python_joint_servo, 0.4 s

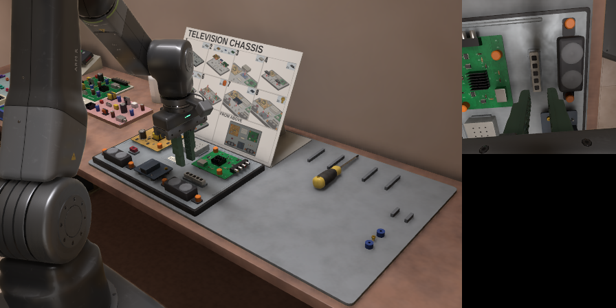R joints -29 36 101 0 42 118, 461 147 783, 0 0 -100, -100 0 0, 20. Torso joints 351. Base. Camera -167 -620 1355, 61 61 -50, 68 -73 -7
arm.servo_j([-0.502, 0.636, 1.765, 0.004, 0.739, 2.065])
arm.gripper.move(0.020)
torso.move(0.351)
base.move(0.000, 0.000, 0.000)

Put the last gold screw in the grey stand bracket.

arm.servo_j([-0.216, 0.640, 1.775, 0.003, 0.723, 1.330])
